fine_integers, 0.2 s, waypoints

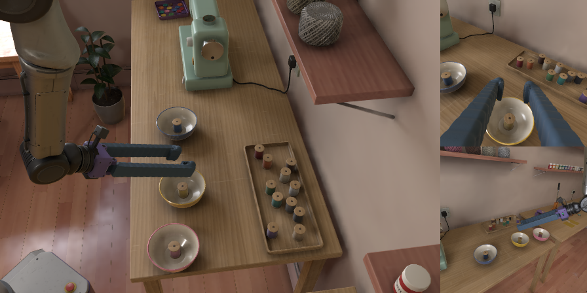R 576 -421 180, 76 -25 -60, -32 -95 0, 46. Camera 8 -950 1129, 54 37 -75, 57 -82 1
57572,-42067,18000,26542,-4267,13222,4636

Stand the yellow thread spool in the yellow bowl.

done
